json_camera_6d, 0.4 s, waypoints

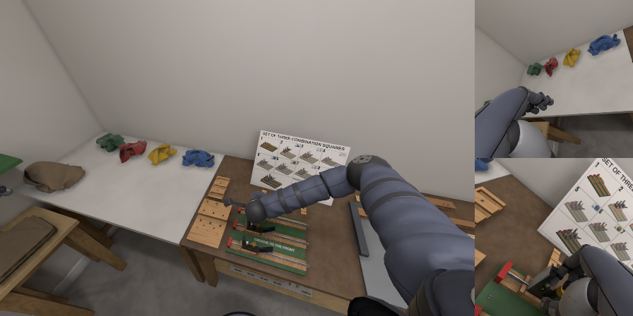R 77 220 746, 2 68 73, 27 -71 65, 9, tips 15 30 124, 15 64 125, 7 43 74, -10 40 66, -22 39 60. L -437 102 285, 0 74 68, 24 66 -71, 96, tips 15 12 123, 21 -106 124, 4 -106 125, -13 -107 122, -28 -104 102. Base. Camera 747, 0 -74 -68
{"right": {"position": [0.077, 0.220, 0.746], "rotation": [-0.962, -0.189, 0.200, 0.274, -0.710, 0.649], "gripper": 0.009, "thumb": [0.015, 0.030, 0.124], "index": [0.015, 0.064, 0.125], "middle": [0.007, 0.043, 0.074], "ring": [-0.010, 0.040, 0.066], "little": [-0.022, 0.039, 0.060]}, "left": {"position": [-0.437, 0.102, 0.285], "rotation": [0.971, -0.163, 0.175, 0.239, 0.657, -0.715], "gripper": 0.096, "thumb": [0.015, 0.012, 0.123], "index": [0.021, -0.106, 0.124], "middle": [0.004, -0.106, 0.125], "ring": [-0.013, -0.107, 0.122], "little": [-0.028, -0.104, 0.102]}, "base": [0.000, 0.000, 0.000]}

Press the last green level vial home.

{"right": {"position": [0.078, 0.231, 0.754], "rotation": [-0.962, -0.183, 0.203, 0.272, -0.699, 0.661], "gripper": 0.009, "thumb": [0.015, 0.030, 0.124], "index": [0.015, 0.064, 0.125], "middle": [0.007, 0.043, 0.074], "ring": [-0.010, 0.040, 0.065], "little": [-0.021, 0.040, 0.059]}, "left": {"position": [-0.437, 0.100, 0.288], "rotation": [0.971, -0.162, 0.175, 0.239, 0.656, -0.716], "gripper": 0.096, "thumb": [0.015, 0.012, 0.123], "index": [0.021, -0.106, 0.124], "middle": [0.004, -0.106, 0.125], "ring": [-0.013, -0.107, 0.122], "little": [-0.028, -0.104, 0.102]}, "base": [0.000, 0.000, 0.001]}
